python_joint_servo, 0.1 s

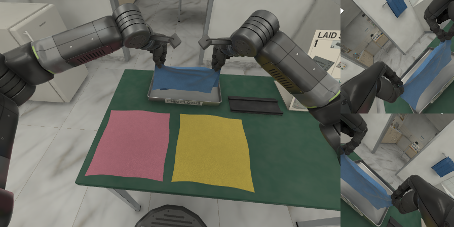R joints 74 30 -57 98 40 -84 44, 593 -108 180, 18 0 -98, 97 16 17, 0, tips 16 36 123, 24 46 124, 6 44 123, -10 43 56, -22 42 51. L joints 91 34 -79 96 53 -69 50, 598 94 181, 18 0 -98, -95 26 -17, 0, tips 18 -30 123, 22 -44 123, 5 -41 122, -10 -43 56, -22 -42 51. Torso joints 283. Base. Head 6 49. Camera 95 8 517, 62 6 -78, 10 -100 0
right.servo_j([1.299, 0.518, -0.986, 1.716, 0.699, -1.465, 0.775])
right.gripper.move(0.000)
right.move_thumb(0.016, 0.036, 0.123)
right.move_index(0.024, 0.046, 0.124)
right.move_middle(0.006, 0.044, 0.123)
right.move_ring(-0.010, 0.043, 0.056)
right.move_little(-0.022, 0.042, 0.051)
left.servo_j([1.588, 0.590, -1.385, 1.673, 0.925, -1.211, 0.868])
left.gripper.move(0.000)
left.move_thumb(0.018, -0.030, 0.123)
left.move_index(0.022, -0.044, 0.123)
left.move_middle(0.005, -0.041, 0.122)
left.move_ring(-0.010, -0.043, 0.056)
left.move_little(-0.022, -0.042, 0.051)
torso.move(0.283)
base.move(0.000, 0.000, 0.000)
head.move(0.098, 0.850)

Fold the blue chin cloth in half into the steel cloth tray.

right.servo_j([1.288, 0.542, -0.976, 1.796, 0.706, -1.513, 0.809])
right.move_thumb(0.020, 0.068, 0.107)
right.move_index(0.018, 0.032, 0.117)
right.move_middle(0.004, 0.031, 0.115)
right.move_ring(-0.011, 0.043, 0.056)
left.servo_j([1.587, 0.618, -1.378, 1.756, 0.918, -1.251, 0.910])
left.move_thumb(0.019, -0.061, 0.110)
left.move_index(0.018, -0.031, 0.116)
left.move_middle(0.004, -0.031, 0.115)
left.move_ring(-0.011, -0.043, 0.056)
head.move(0.101, 0.849)
